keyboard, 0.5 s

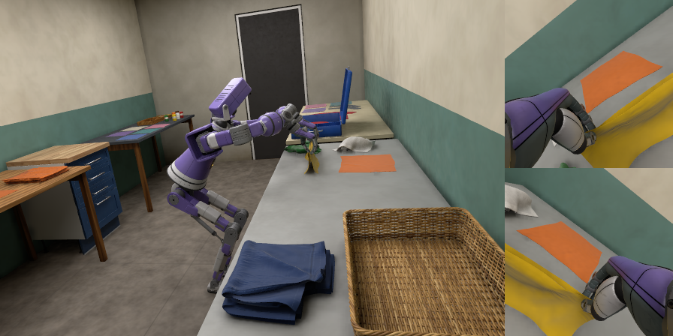R 250 490 1853, 6 100 -1, 98 -6 -20, 0, tips 16 43 122, 21 58 125, 4 59 124, -12 55 122. L 298 489 2096, 7 100 -1, -98 7 20, 1, tips 16 -42 122, 20 -58 124, 4 -59 124, -12 -56 122. Base. Camera 608, -3 28 96, 99 12 0

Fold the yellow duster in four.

R> d36 r15 s8 k1 l4 x1 L> d39 r15 s8 k1 l4 x1
